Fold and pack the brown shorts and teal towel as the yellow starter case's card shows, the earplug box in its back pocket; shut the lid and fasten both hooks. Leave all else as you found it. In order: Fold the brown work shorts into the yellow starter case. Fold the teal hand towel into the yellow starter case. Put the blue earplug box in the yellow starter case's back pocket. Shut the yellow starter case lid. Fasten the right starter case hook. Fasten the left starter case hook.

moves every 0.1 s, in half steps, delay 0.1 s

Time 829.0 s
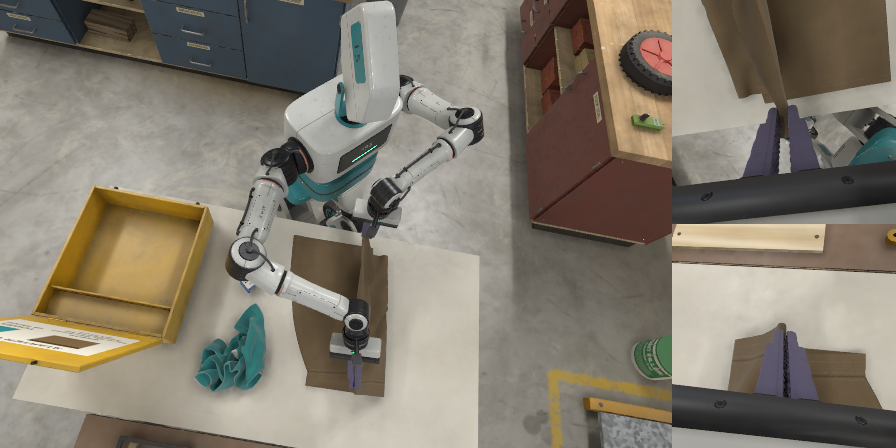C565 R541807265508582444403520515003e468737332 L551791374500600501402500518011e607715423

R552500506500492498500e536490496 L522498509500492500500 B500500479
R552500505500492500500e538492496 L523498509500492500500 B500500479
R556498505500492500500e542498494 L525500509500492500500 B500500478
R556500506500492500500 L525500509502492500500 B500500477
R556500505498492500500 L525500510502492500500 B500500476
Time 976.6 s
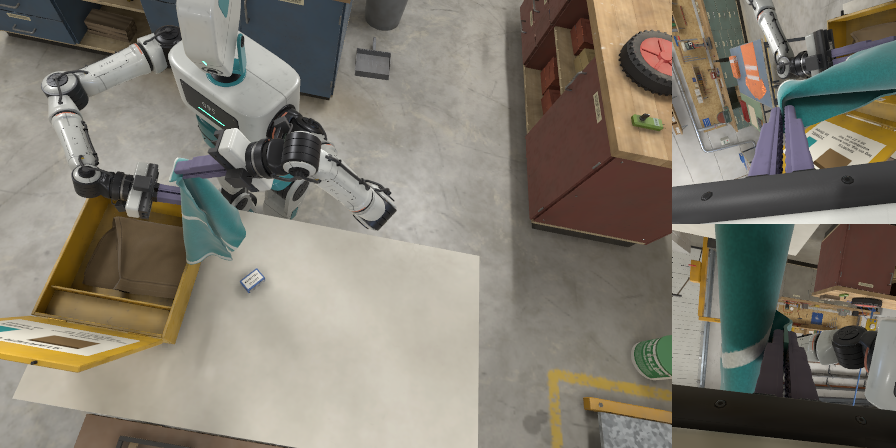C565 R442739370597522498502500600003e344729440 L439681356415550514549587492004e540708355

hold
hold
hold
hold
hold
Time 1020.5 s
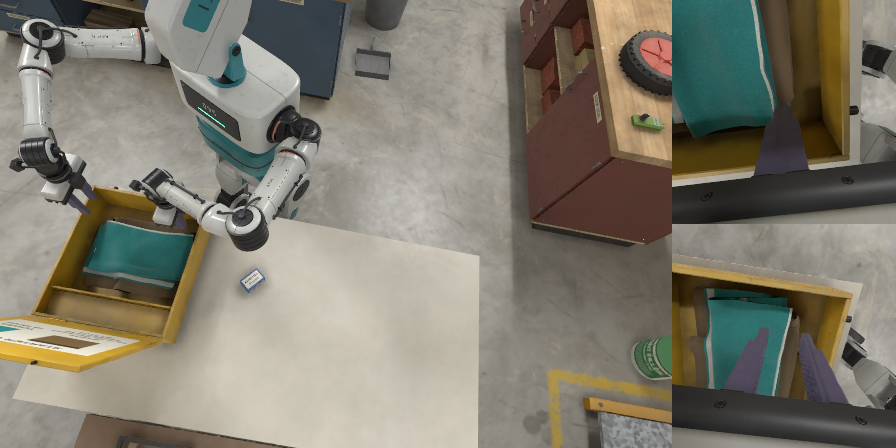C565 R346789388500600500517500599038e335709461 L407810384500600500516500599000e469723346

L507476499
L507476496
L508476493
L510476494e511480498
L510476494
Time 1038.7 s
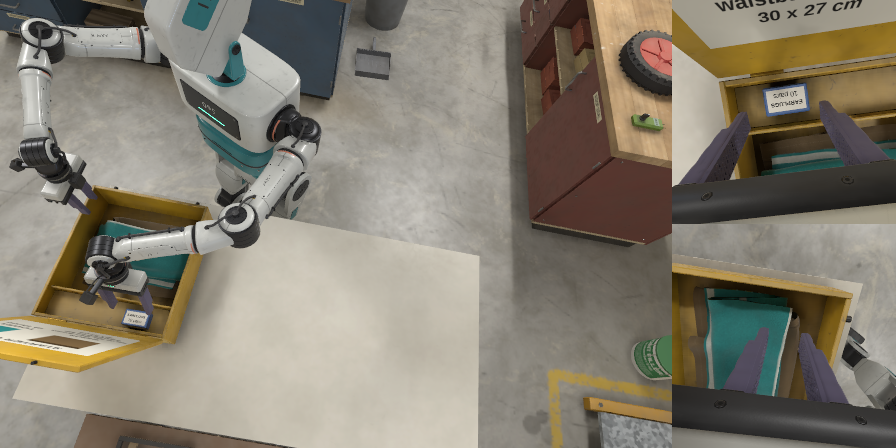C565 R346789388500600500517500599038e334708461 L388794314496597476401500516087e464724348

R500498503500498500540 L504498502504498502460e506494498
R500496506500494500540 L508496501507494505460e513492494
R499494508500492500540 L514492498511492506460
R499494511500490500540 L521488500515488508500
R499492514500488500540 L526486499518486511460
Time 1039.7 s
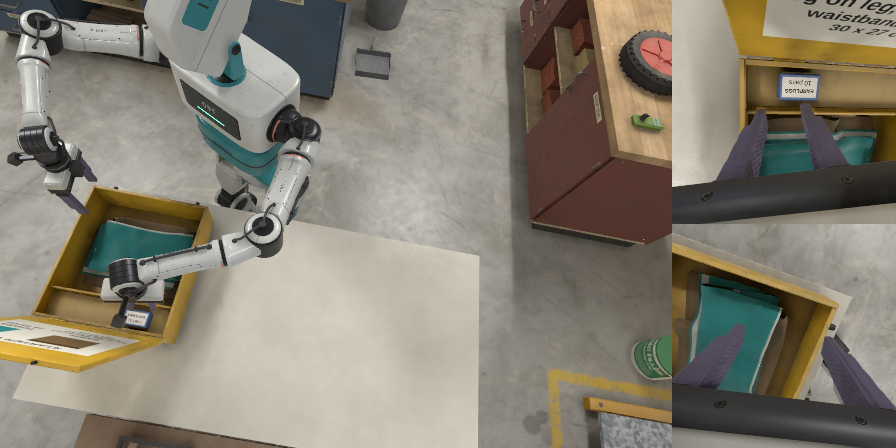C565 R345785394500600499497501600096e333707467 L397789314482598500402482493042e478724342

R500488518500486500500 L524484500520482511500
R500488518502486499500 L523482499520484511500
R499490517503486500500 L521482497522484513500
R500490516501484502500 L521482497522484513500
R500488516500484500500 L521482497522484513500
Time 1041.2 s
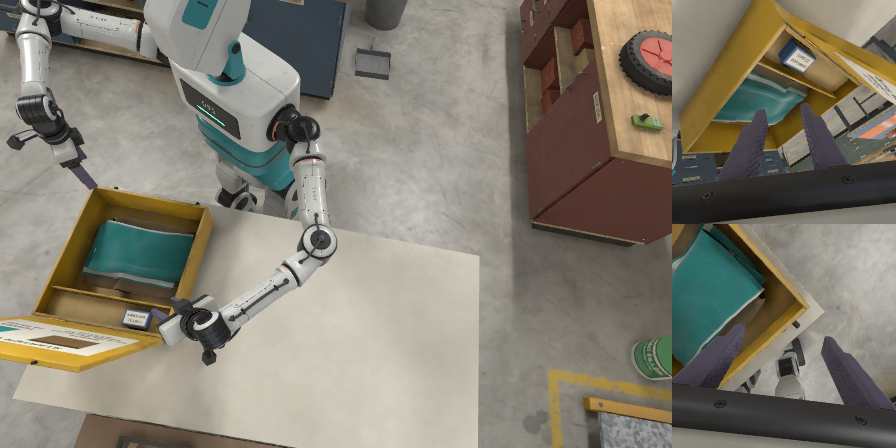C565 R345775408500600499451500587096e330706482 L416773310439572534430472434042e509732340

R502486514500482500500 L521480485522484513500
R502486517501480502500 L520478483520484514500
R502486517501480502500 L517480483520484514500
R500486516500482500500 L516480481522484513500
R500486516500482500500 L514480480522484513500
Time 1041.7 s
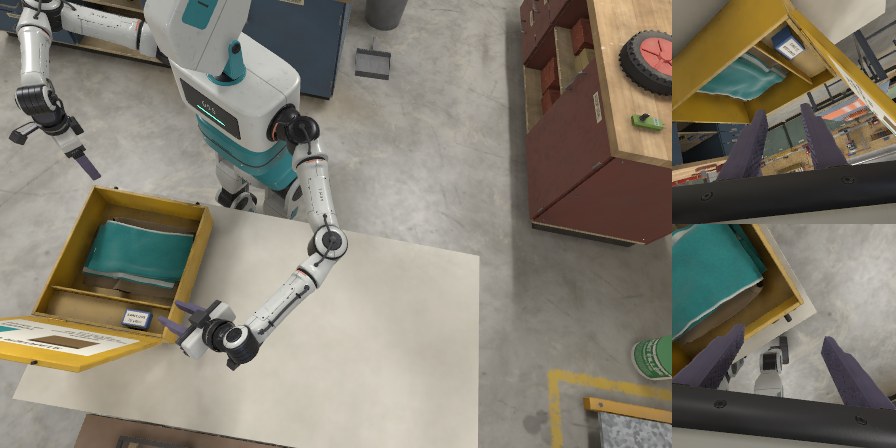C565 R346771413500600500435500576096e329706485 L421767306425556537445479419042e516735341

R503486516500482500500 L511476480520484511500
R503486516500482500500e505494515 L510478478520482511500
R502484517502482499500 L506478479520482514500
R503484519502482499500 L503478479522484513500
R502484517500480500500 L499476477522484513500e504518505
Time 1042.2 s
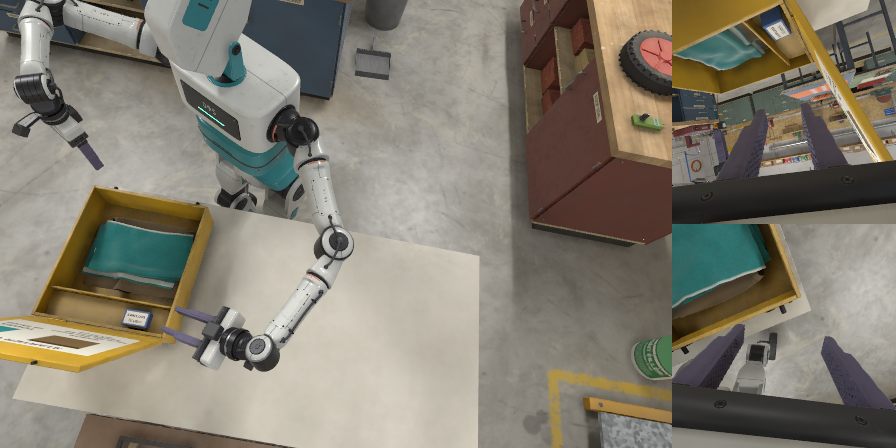C565 R346767417500600500423500564096e330705490 L424761300414539533461491408042e520739342

R503484519500480500500 L496478477520484514500e504522505
R506482519500478500500 L493478474520484514500e500526506
R507482518500474500500 L491478471520482511500e494524500
R509480519501474502500 L487478466520482511500e490522501
R510480521503474500500 L483476462520484514500e482520500
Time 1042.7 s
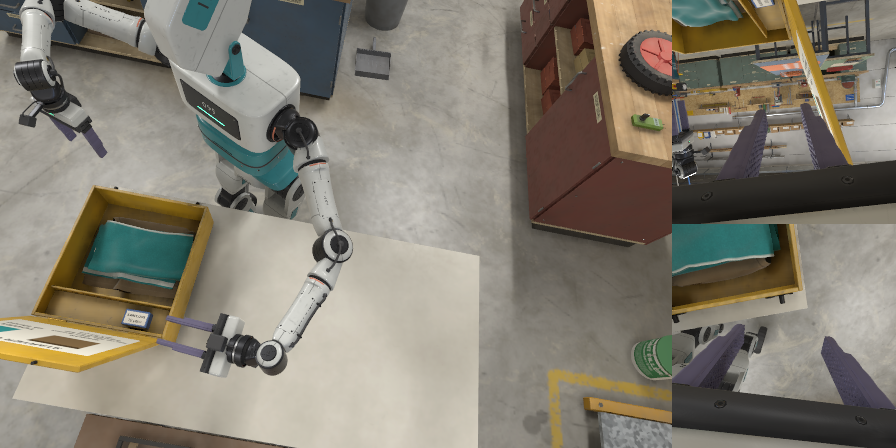C565 R348762422500600499411500545096e330705495 L422754293405522524477506403042e520744343

R513480518502474499500 L480476459520484514500e475518498
R513480518500476500500 L478476459520484511500e472516498
R513480518500478500500 L479478460518484511500e472518498
R512482516500480500500 L481482463515486511500e473516499
R508486512500484500500 L484486472512490508500e479508500
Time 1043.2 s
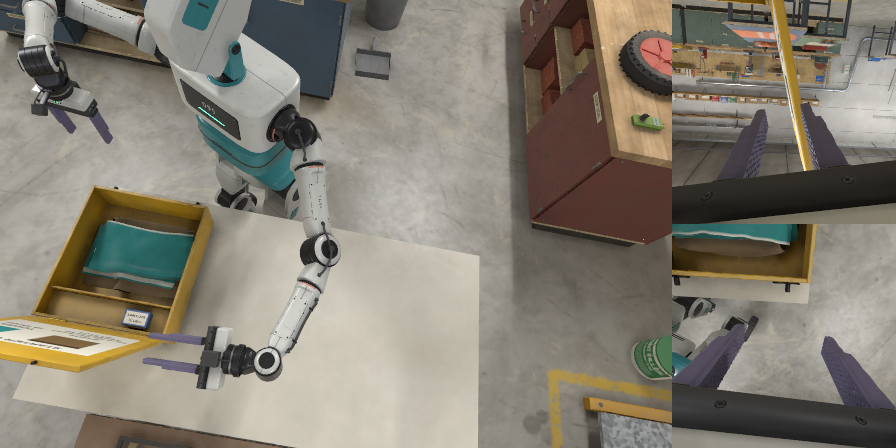C565 R351756428500600500403500523096e330704498 L417748282401506512489522403042e513749343

R504492507502490499500 L489490481510492505500e486506499
R503496503502494499500 L494494490
hold
hold
hold
L496500501
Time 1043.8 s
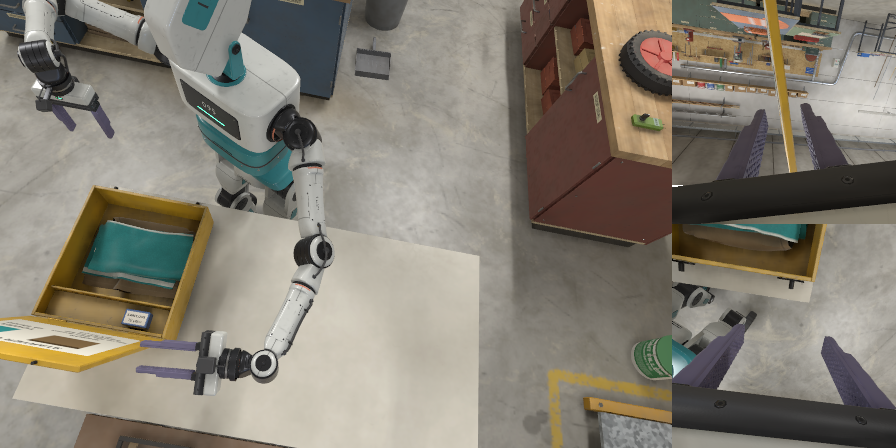C565 R352755429500600500401500516096e331704499 L414746278400503508493528404042e509751342

L489500502
R500500500 L481500503
L476500505
L470500505501502502500
L467500505
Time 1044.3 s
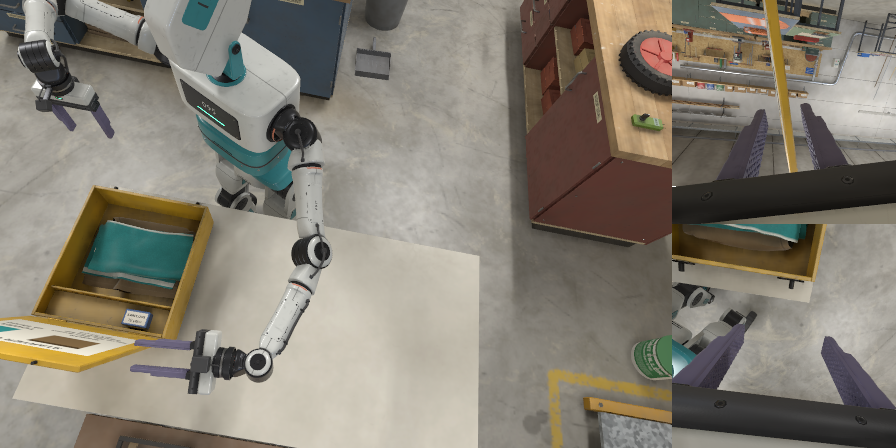C565 R352755429500600500401500516096e331704499 L411746279400503508493527404042e507751342

L467498505498502501500
L468500506498502501500
L470500508500502500500
L474500504
L480500501
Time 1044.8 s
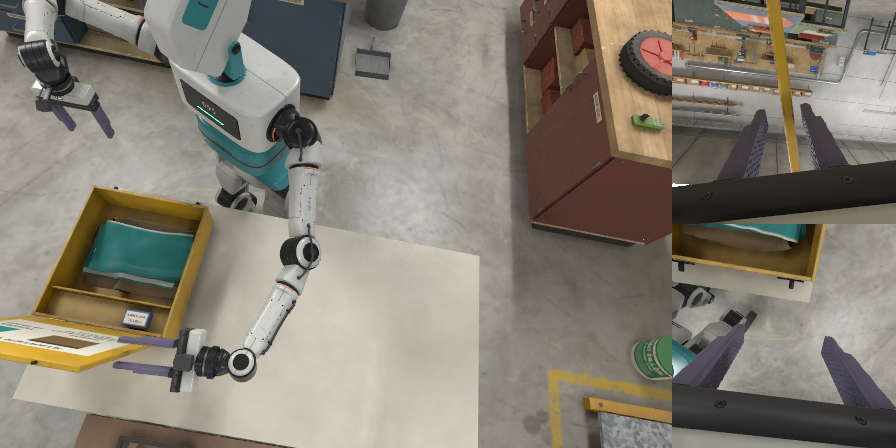C565 R352755429500600500401500516096e331704499 L402746280401502510490527404042e500750342

L487500500
L493500501500502500500
hold
L500500500500500500500
hold
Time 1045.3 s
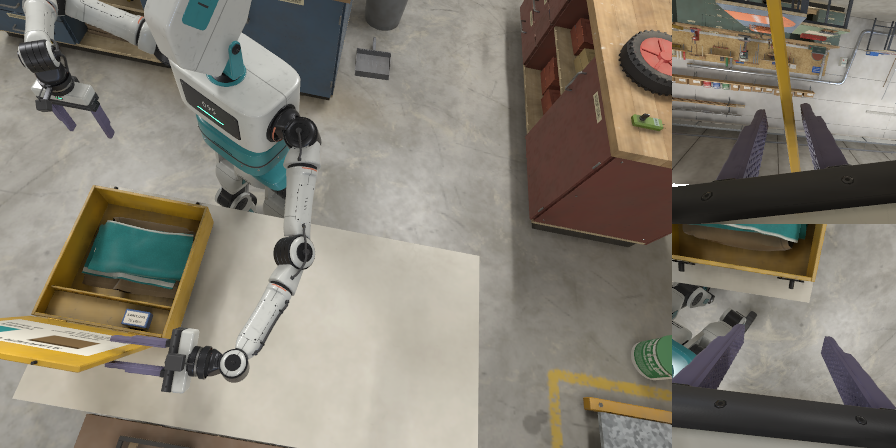C565 R352755429500600500401500516096e331704499 L398746281401502512489527404042e496749341

hold
L500500500500500500478
hold
hold
hold
hold
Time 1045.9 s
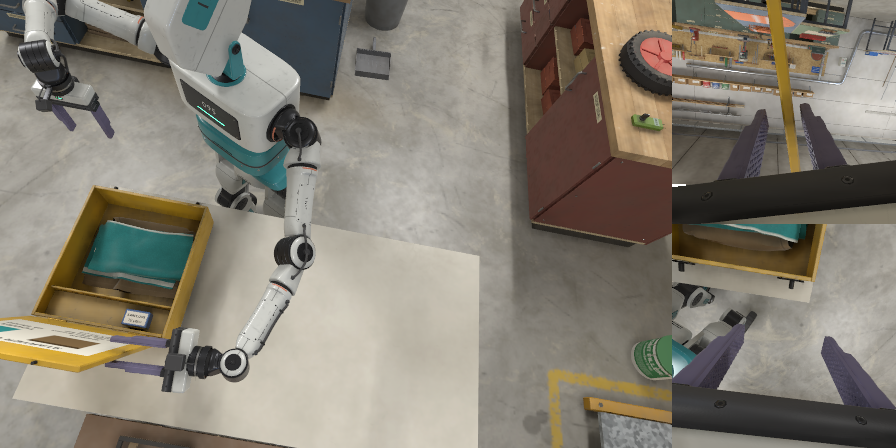C565 R352755429500600500401500516096e331704499 L399746281401502511490527404030e496750341

hold
hold
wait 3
L501498507498500501500
L502496511496500501500
L503496519493502501500
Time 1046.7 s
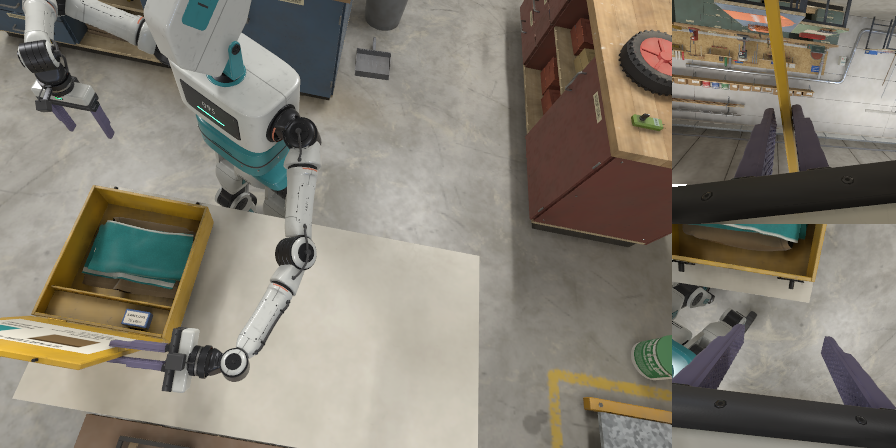C565 R352755429500600500401500516096e331704499 L399746281401501511490526404021e497750341

L504494523491504502500
L505492527490504503500
L505492530487502503500
L505494533487502503500
L505494533487504503500
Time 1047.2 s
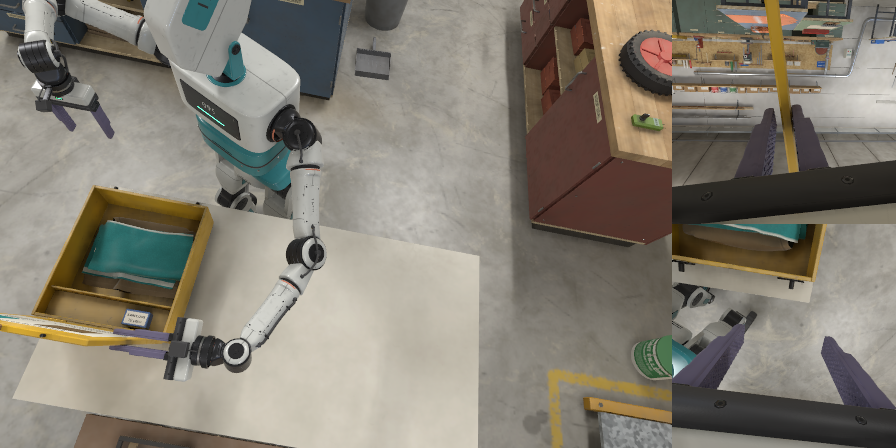C565 R352755429500600500401500516096e331704499 L400745288401500513487516402020e504754343

L505496530487504503500
L505496530487504503500
L505496530486504502500
L505498530487502500500e527502503
L505500530489502502500e528502505
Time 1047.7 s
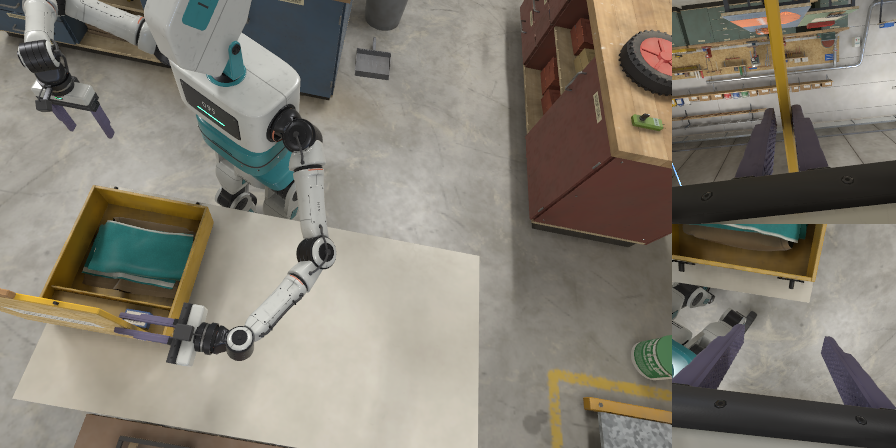C565 R352755429500600500401500516096e331704499 L401744296401500516484503401020e511757345

L505500530487502503500
L506502529487502503500
L506502529486500502500
L506502529486500502500
L504502529487500503500
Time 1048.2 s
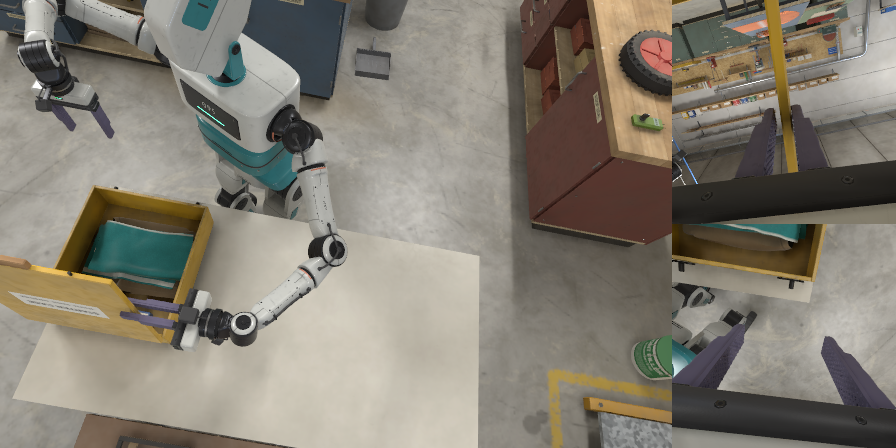C565 R352755429500600500401500516096e331704499 L403744304401500516484489402020e518759347

L504504529487500503500
L506506529486502502500
L505506527486502502500
L505506527489500502500
L505506527489500502500
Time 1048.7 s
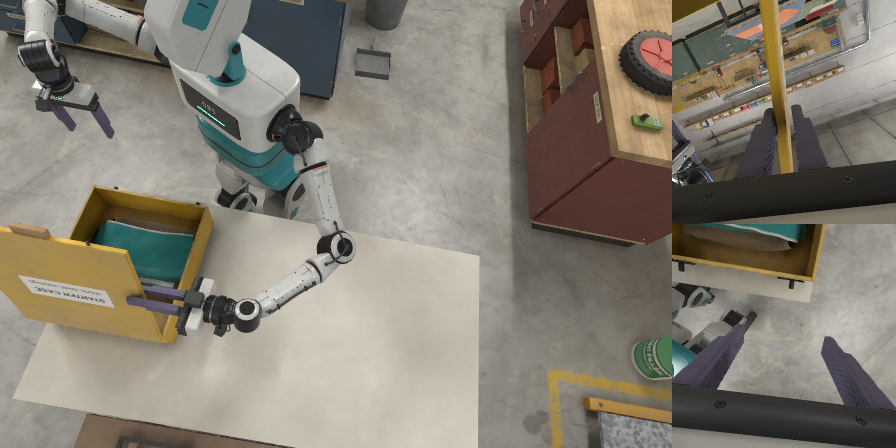C565 R352755429500600500401500516096e331704499 L404745312401500517484476404020e524761350

L505506527487500503500
L505506527487500503500
L505508527486500502500
L504510526486500502500
L504510526487500503500
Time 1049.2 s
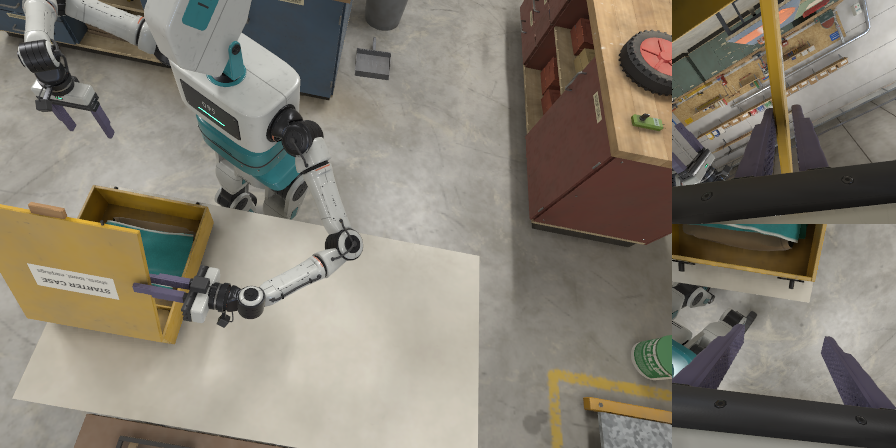C565 R352755429500600500401500516096e331704499 L405747320401500516485464408020e530763353

L504512526487500503500
L504512526487500503500
L505512524487500503500
L505512524489500502500
L504512523489500502500
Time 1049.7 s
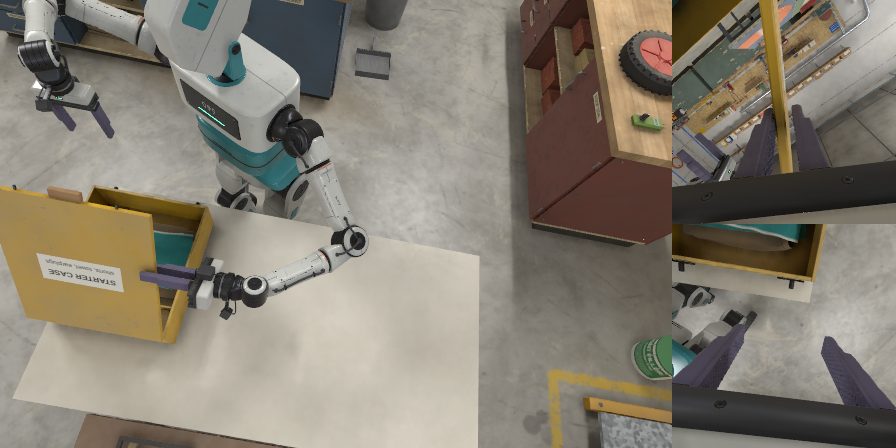C565 R352755429500600500401500516096e331704499 L406751328401500516486452414021e534766357

L504514523487500503500
L504514523486500502500
L504514523486500502500
L504514523487500503500
L504516523487500503500e510506512
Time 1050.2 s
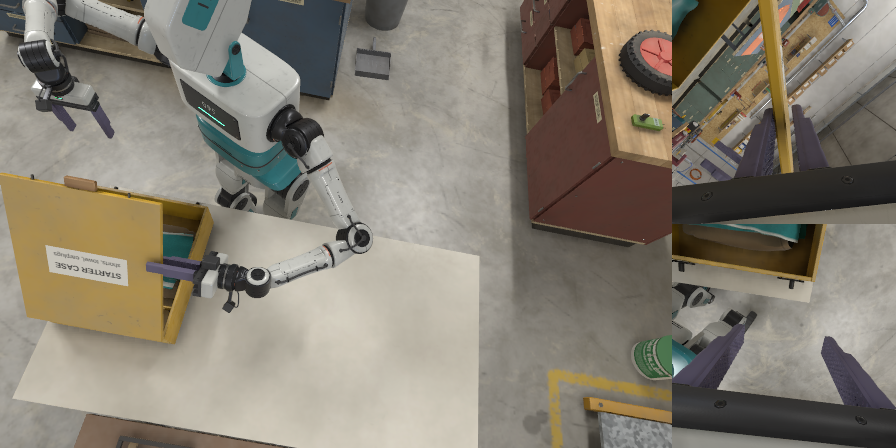C565 R352755429500600500401500516096e331704499 L408755335401500516487440421021e538768360

L504516523487500503500e510506512
L503516521487500503500e508508512
L503516521487502503500
L503518521489502502500
L503520521489500502500
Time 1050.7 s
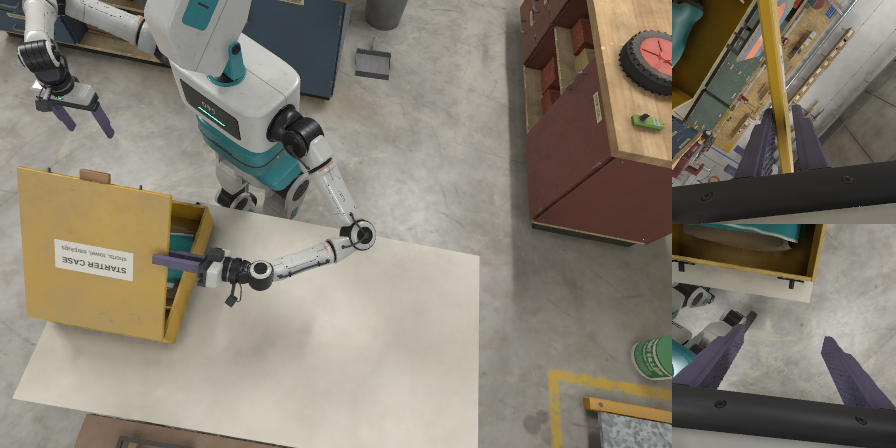C565 R352755429500600500401500516096e331704499 L409761341401500517488430429021e541770364

L504518520487500503500
L504520520487500503500
L503520519487500503500
L503520519486500502500
L502520517487500503500
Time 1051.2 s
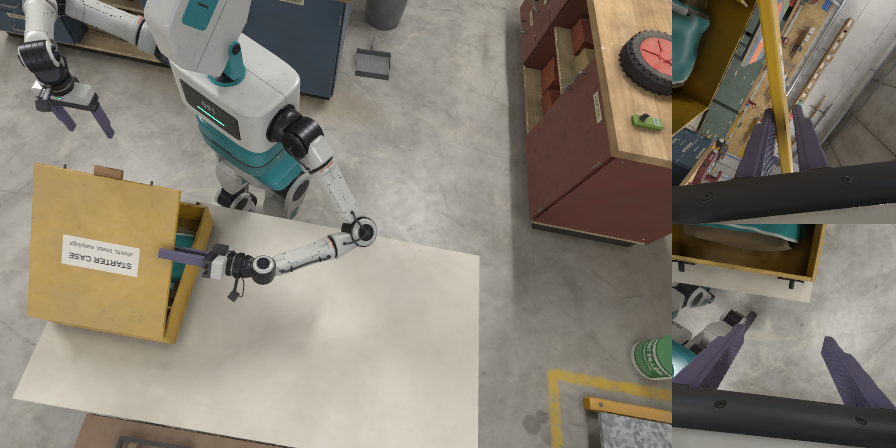C565 R352755429500600500401500516096e331704499 L410767347401500516490421439021e543774369

L502522517489500502500
L502522517489500502500
L502522517487500503500
L502522517487500503500
L502520514489500502500
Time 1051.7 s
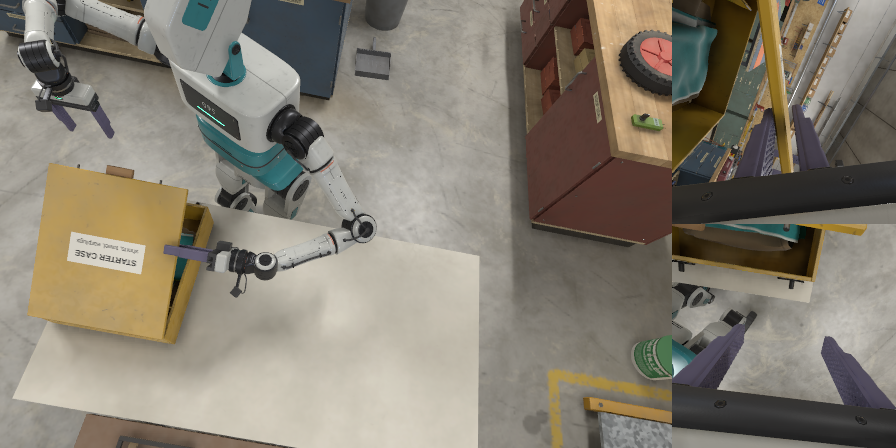C565 R352755429500600500401500516096e331704499 L410774351401500516492414450021e543779375

L502516511491502502500
L501512510493502501500
L500508506496500501500
hold
L498500501500500500500
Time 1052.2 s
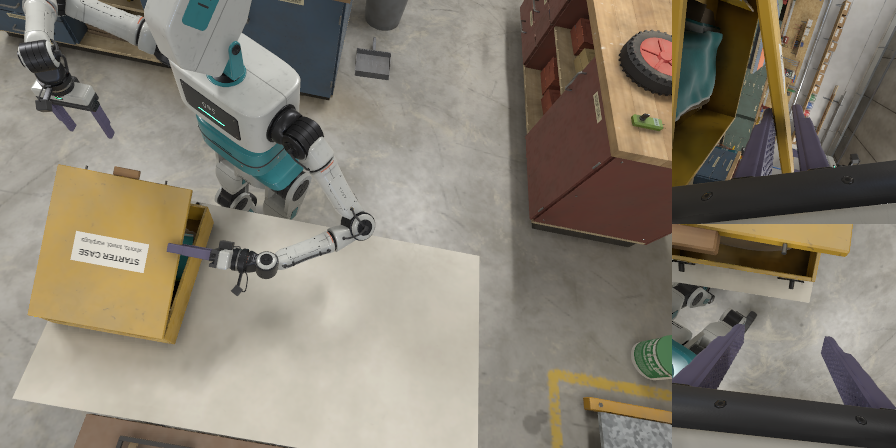C565 R352755429500600500401500516096e331704499 L411778354401500517493410457021e543782378

hold
hold
R506496495
R515490490503500500500
R521484482504500499500
R527482476504500499500
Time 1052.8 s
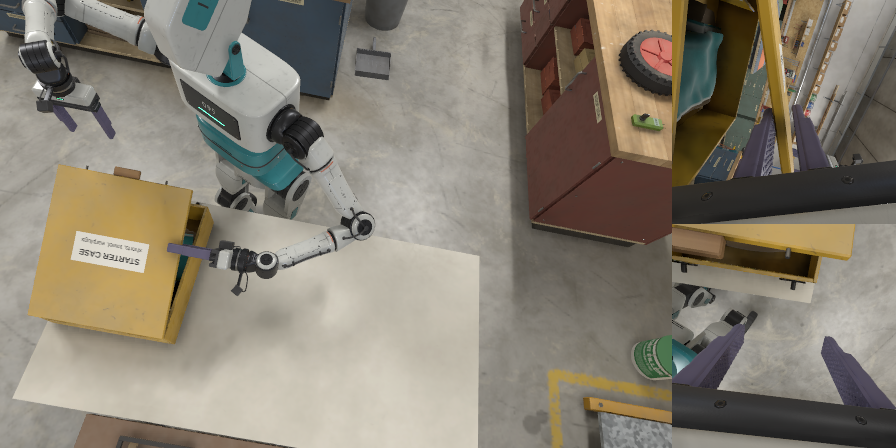C565 R354754428500600501401500516096e331703497 L411778354401500517492410457021e543782378

R533484471507502499500
R537484466510502499500
R537488463509500498500e517472440
R535492464507500499500e520474446 L500496500
R534496466507500499500e520482446
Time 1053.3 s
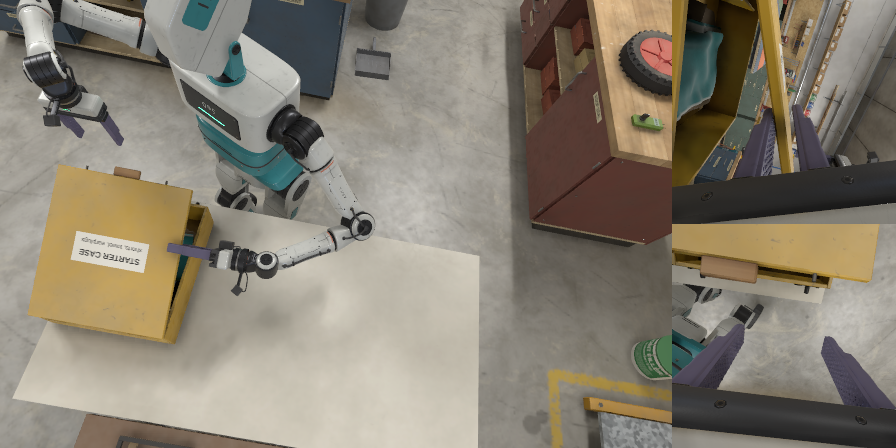C565 R363749419501600509401500517096e334696482 L411778354401500517492410457021e543782378

R535498464509500498500e520488443
R532502464509500498500e520490443
R531508463507500499500e521494445
R528518462509500498500e521500445
R527522464509500498500
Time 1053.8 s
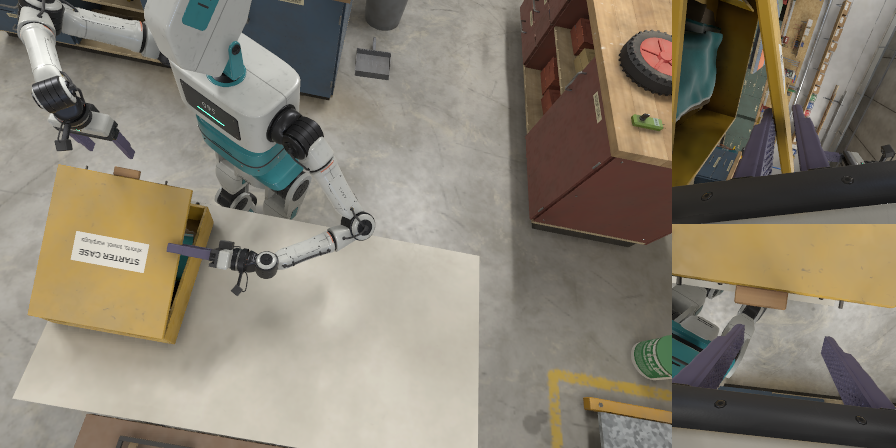C565 R372749409502599517401499517096e340692466 L411778354401500517493410457021e543782378

R524526466506500498500
R521526472504500499500
R514520480504500499500
R508514485
R505508493
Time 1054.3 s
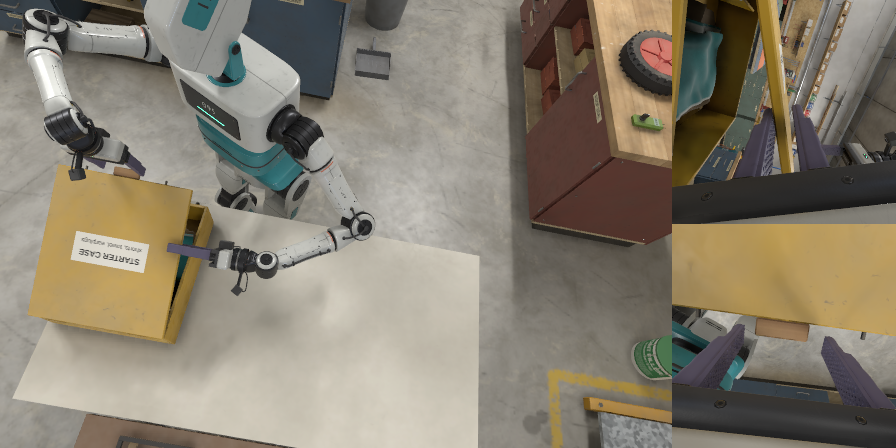C565 R378756400504597524401500517096e345694453 L411778354401500517492410457021e543782378

R502502499500500500500
hold
hold
R501502502
R500504503
R500508503
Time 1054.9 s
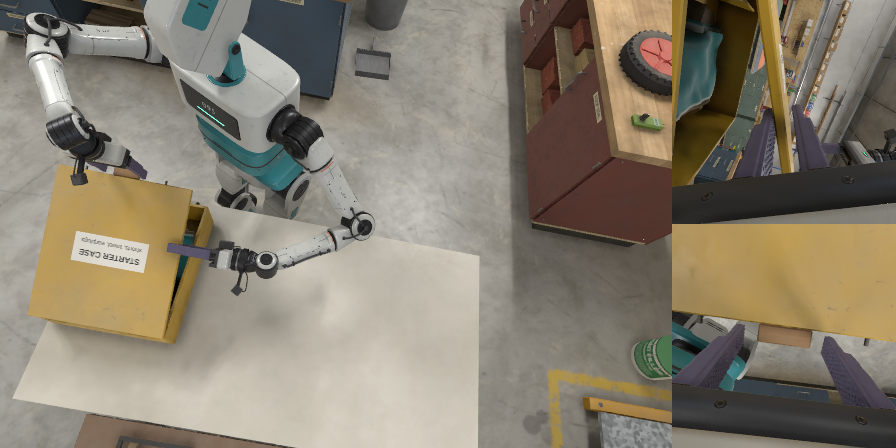C565 R379757399504597525401500517096e346695451 L411778354401500517492410457021e543782378

R501512504
R501514504
R501514504
R502516506
R502516506
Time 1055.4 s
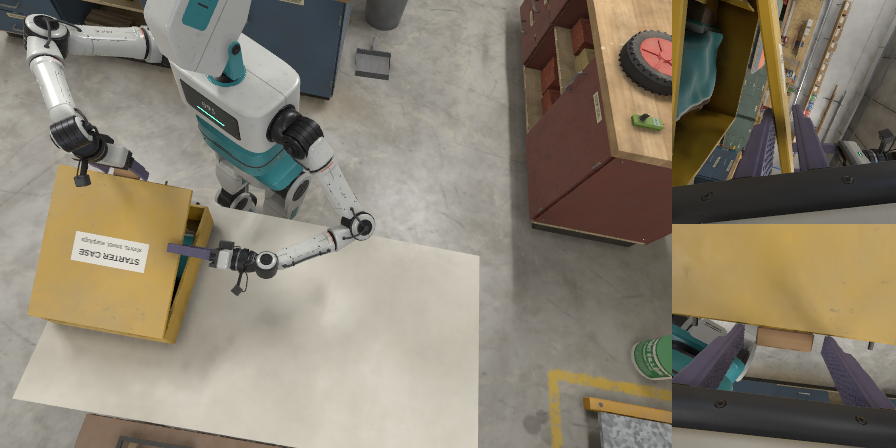C565 R379760400504597525401500517096e345696452 L411778354401500517492410457021e543782378

R501514504
R501512502500498500500
R501508502
R501508502
hold
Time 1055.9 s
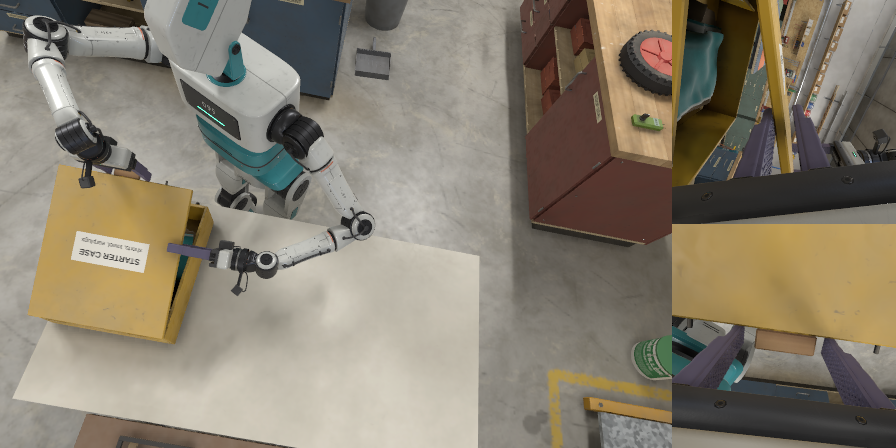C565 R380764402504597525401500516096e344698452 L411778354401500517492410457022e543782378

hold
hold
R502500499499500498462
hold
hold
R500502500
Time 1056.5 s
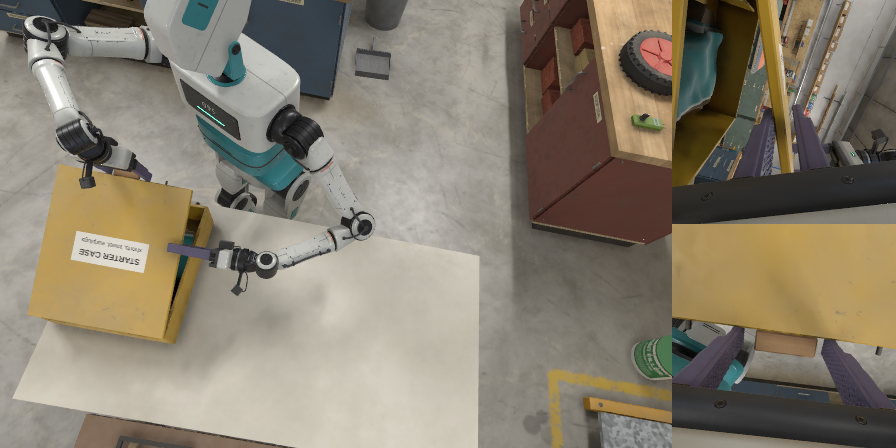C565 R380764402504597525401500516096e344698452 L411778354401500517492410457022e543782378

hold
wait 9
L503498500500500500517
L504498499
L507498499
L509498498
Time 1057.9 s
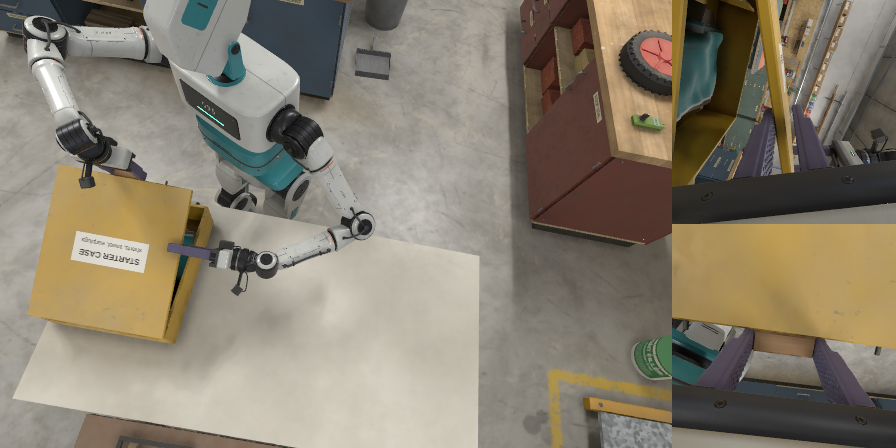C565 R379764402503597525401499516070e344698452 L411778354401500517492410457021e543782378

L510498497
L507504499
hold
L503502500
hold
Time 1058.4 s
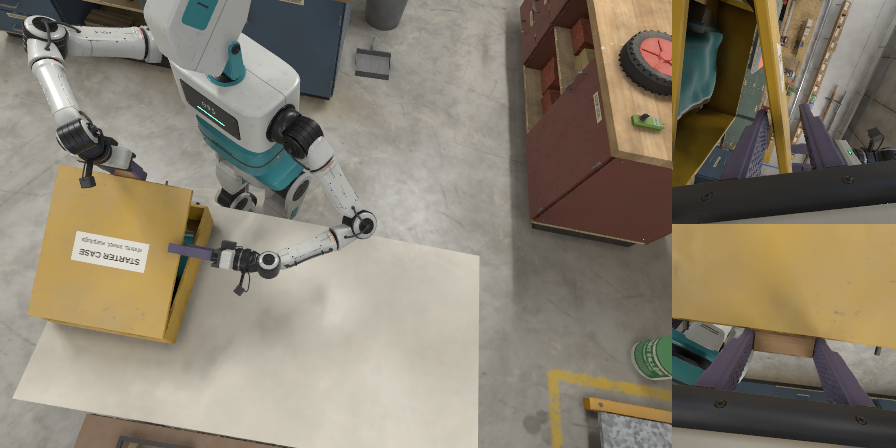C565 R379765402503597524401499516070e343698452 L412778353401500517492410457039e544781379

hold
L511502498
L523500496
L536500496
L546502495
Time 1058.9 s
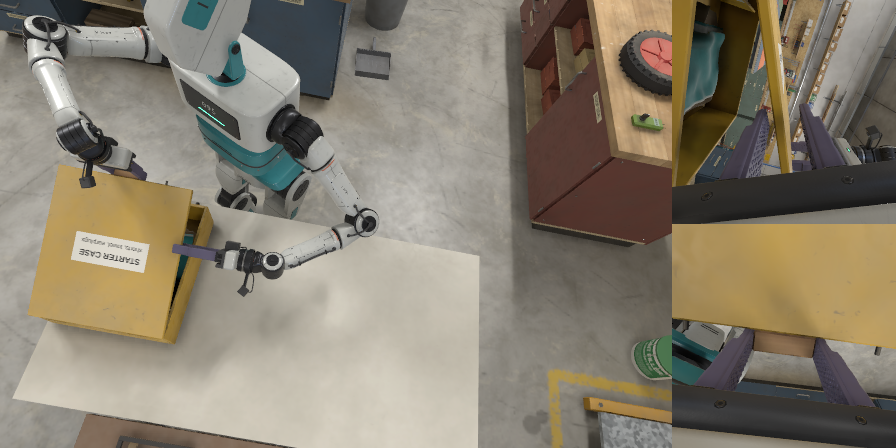C565 R379765402503597524401499516070e343698452 L416778353401500517492410457039e546781380

L547502496
L544504499499500498500e531480518
Re506494498 L538508507492502491500e535462504
L533512517484506482500e534450494
L531514526483506477500
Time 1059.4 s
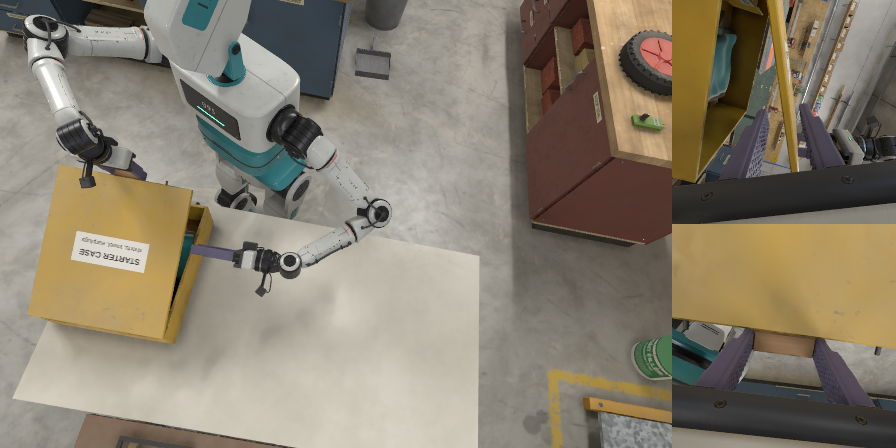C565 R379765402503597524401499516070e344698453 L428779354402506517487409461039e555775385

L529516533483506477500
L521516537483506480500
L516514537486506483500
L510512531490504488500
L507508520493502492500
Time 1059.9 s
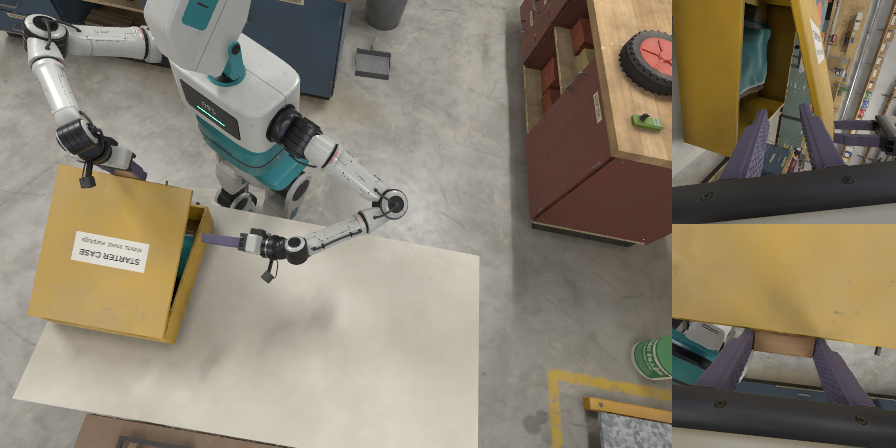C565 R379765402504597524401499516070e344698453 L434783363406528520468408476039e563760385

L503504510
hold
hold
hold
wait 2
L503500497
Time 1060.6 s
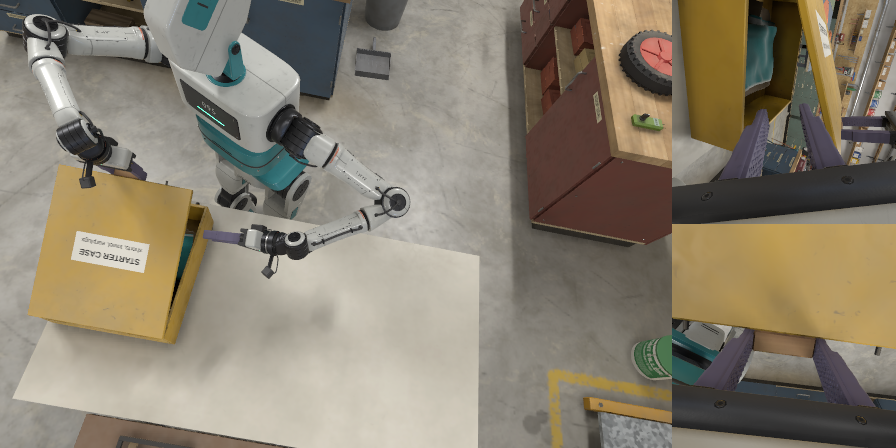C565 R379765402504597524401499516070e344698453 L435784365407530520466409478039e564758386

hold
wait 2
R504498499
R504504499
R504508502
R504514505499498498500
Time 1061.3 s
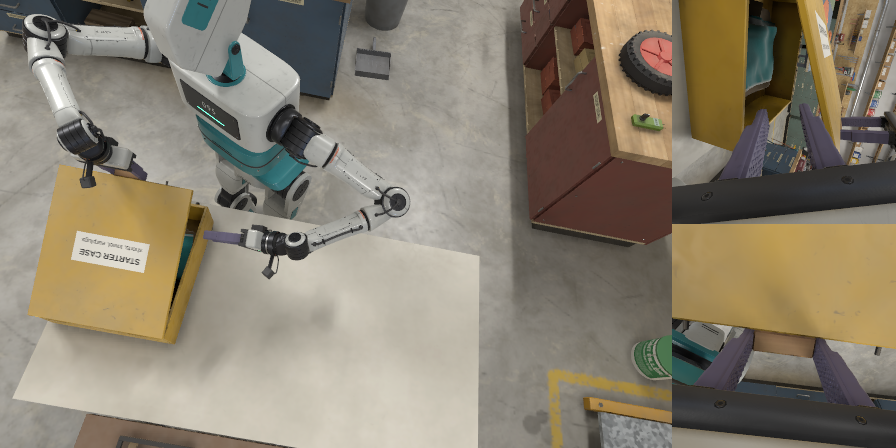C565 R379766402504597524401500516070e343698453 L435784365407530520466409478039e565758386

R505518506499498498500
R505520506499498498500
R505522506497498500500
R505522506497498500500
R505520506499498498500
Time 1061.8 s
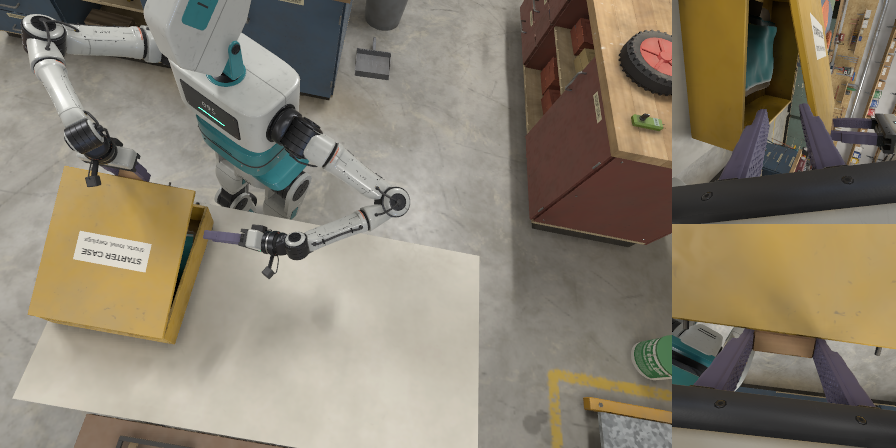C565 R380771404503598521401500516070e341700455 L435784365407530520466409478039e565758386

R505520506499498498500
R505522506497498500500
R505522506
R505522506499498498500
R505522506499498498500e495506504
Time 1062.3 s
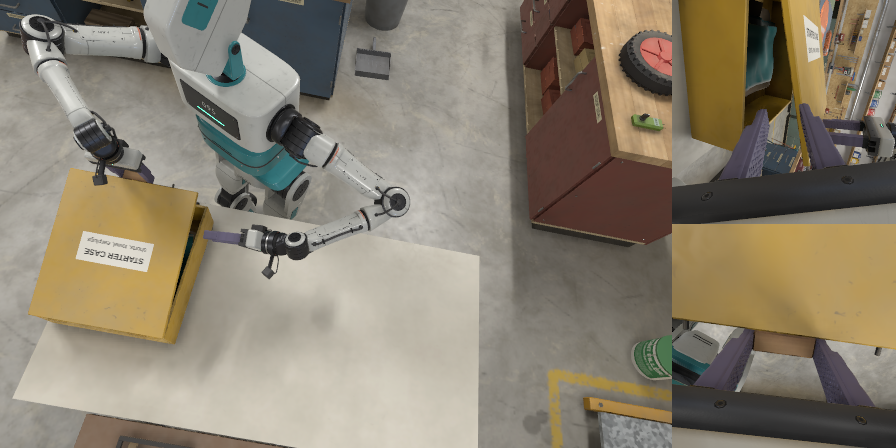C565 R380778406503598518401500516070e338702457 L435784365407530520466409478039e565758386

R507522505499498498500e498502501
R505522503499498498500
R505522503497498500500
R505520503497498500500
R505520503499498498500
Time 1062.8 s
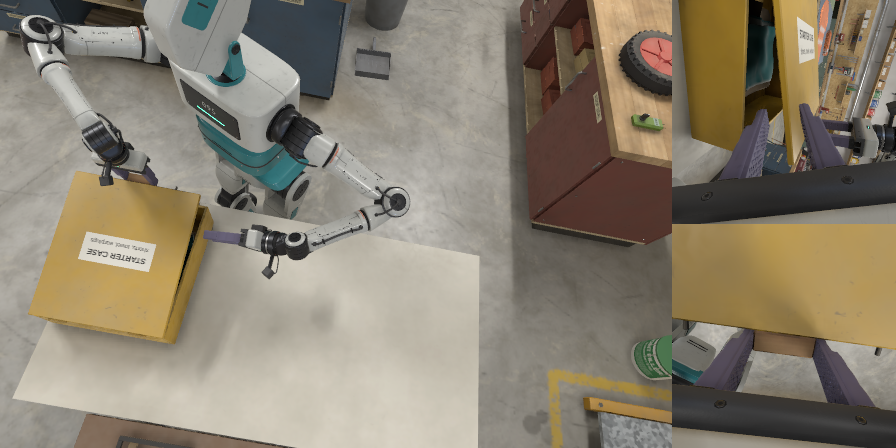C565 R380785408502599514401500516070e337704459 L435784365407530520466409478039e565758386

R505522503499498498500
R505524503497498500500
R505522503497498500500
R504522502499498498500
R505522503499498498500
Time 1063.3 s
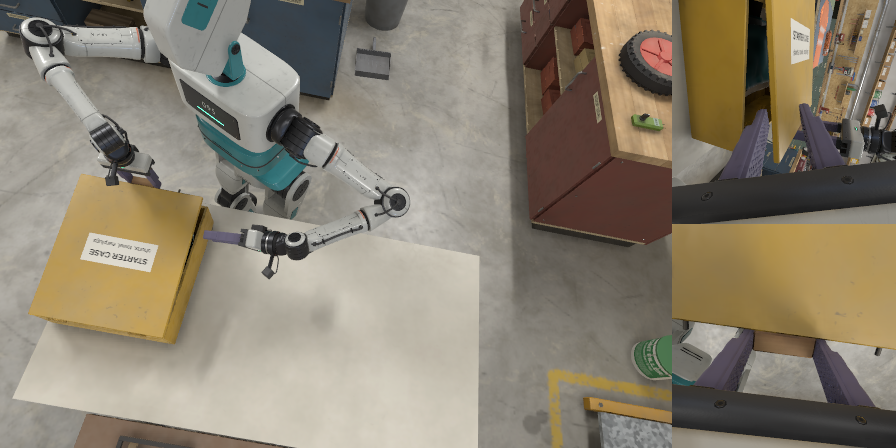C565 R381792409501599510401500516070e335707460 L435784365407530520466409478039e565758386

R504522502499498498500
R504522502499498498500
R504522502499498498500e499504498
R504522502497498500500
R506520500
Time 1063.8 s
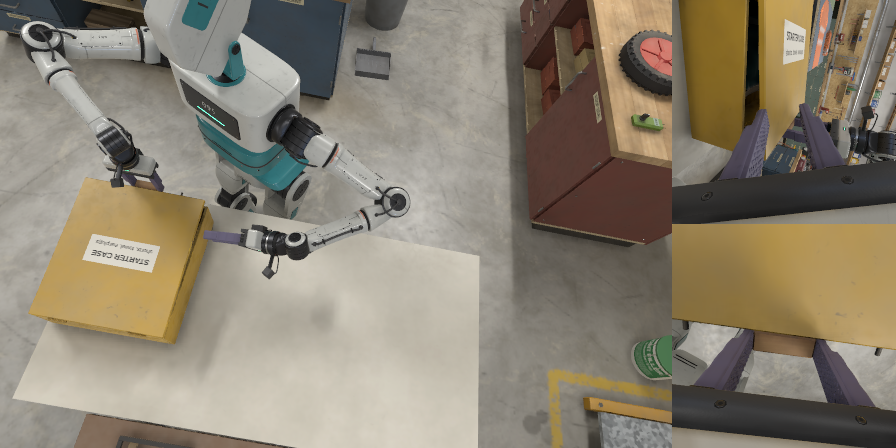C565 R381799410501600507401500516070e334710461 L435784365407530520466409478039e565758386

R504516499499498498500
R504512499
R504506499
R504502499
hold
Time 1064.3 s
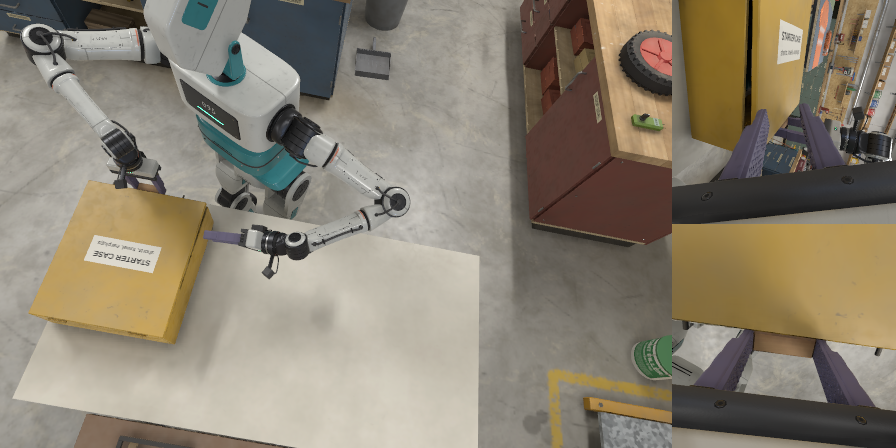C565 R381804411501600505401500516070e334712461 L435784365407530520466409478039e565758386

hold
hold
R504498499
R504502499
R504504499499498498500
R504504499
